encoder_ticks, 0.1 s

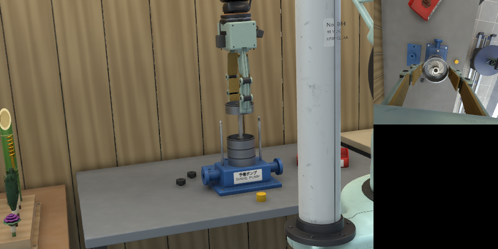R joints 0 41 93 0 46 -90, 860 0 261, 0 0 -100, -100 0 0, 85. Torso joints 164. Camera -583 512 536, 95 -23 -21, -24 -97 -6
2048,2515,3104,2048,2575,1023,85,164

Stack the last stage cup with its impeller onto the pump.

2048,2529,3111,2048,2553,1023,75,164
